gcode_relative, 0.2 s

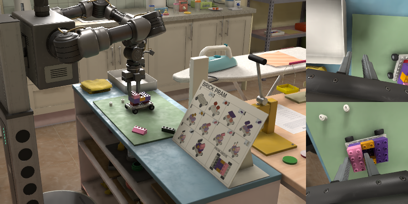R 461 -44 106, 0 0 -100, 100 2 0, 36. L 592 146 112, 0 0 -100, -25 -97 0, 27. Base. Camera -427 -1751 842, 47 80 -38, 86 -51 0

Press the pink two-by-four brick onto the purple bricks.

T1 G91 G1 X0.0 Y-0.1 Z1.6 A0.0 B0.0 C0.0 S69.4
